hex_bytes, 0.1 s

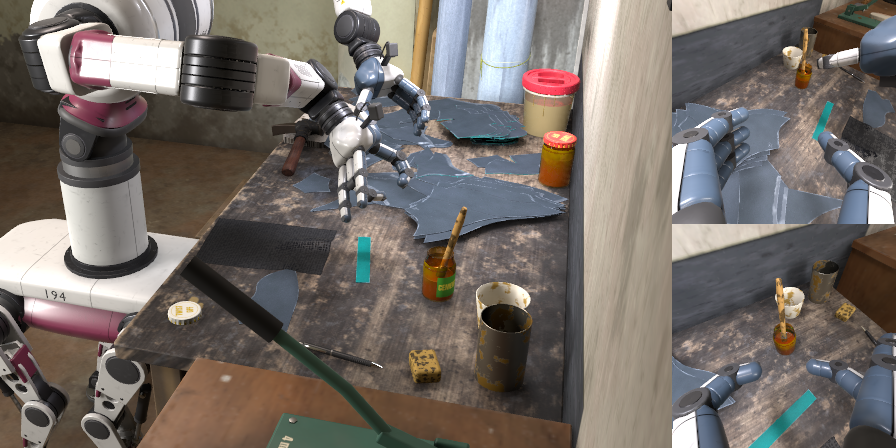R 103 609 1220, 61 62 -49, -63 0 -78, 45, tips 0 -32 129, 23 101 131, 0 31 131, -23 102 129. L 122 585 1459, 33 57 -75, -92 0 -40, 79, tips 0 49 145, 23 -48 147, 0 -47 147, -23 -48 147. Camera 771, 0 48 88, 100 -1 0

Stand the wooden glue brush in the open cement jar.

done
